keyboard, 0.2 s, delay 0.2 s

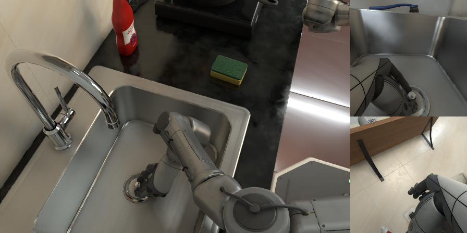R 149 404 694, -97 17 -19, -23 -29 93, 104, tips 9 -10 133, 25 112 135, 7 113 135, -11 113 131. L -106 836 283, -61 79 9, 14 0 99, 9, tips 16 -34 133, 17 -70 135, 7 -48 68, -11 -46 60. Camera 1588, 0 85 53, 100 0 0

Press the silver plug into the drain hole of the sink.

L> z16 thumb -1 3 0 middle 0 0 5 ring 0 1 3
